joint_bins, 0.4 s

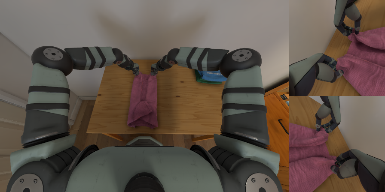R joints 109 19 55 83 38 3 -46, 606 -72 30, -4 -2 -100, 92 40 -5, 0, tips 15 37 102, 18 51 105, 3 48 104, -11 46 102. L joints 110 16 50 80 33 -1 -45, 612 63 28, -5 1 -100, -90 43 5, 2, tips 15 -35 103, 19 -50 106, 4 -48 105, -11 -44 103. Torso joints 647. Base. Head 0 60. Camera 123 0 563, 49 0 -87, 0 -100 0

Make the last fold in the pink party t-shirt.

141 133 131 142 137 126 136 0 128 128 128 128 128 128 128 128 128 128 128 128 142 133 131 143 135 127 135 0 128 127 127 128 128 128 128 129 127 128 128 128 128 128 128 128 128 128
